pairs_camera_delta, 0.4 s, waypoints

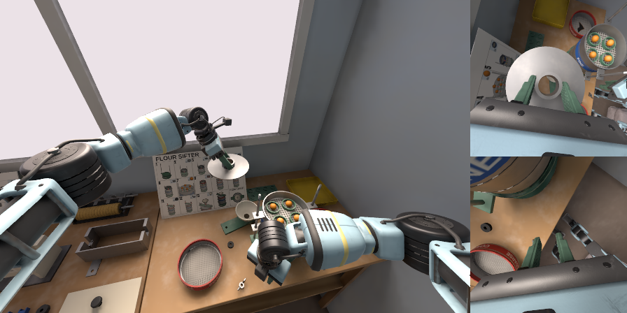R 93 372 520, 1 81 58, 78 36 -51, 30. L -27 20 633, 49 66 57, 20 56 -81, 49. Base. Camera 695, 0 -82 -57

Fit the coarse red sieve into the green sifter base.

R: position x=-149 y=-1 z=+33 rotation rx=+0.0 ry=-8.9 rz=-5.9 | L: position x=+0 y=-1 z=-1 rotation rx=+0.1 ry=+0.0 rz=-0.1 grip=-10 | base forward=+0 left=+0 turn_left=+0.0
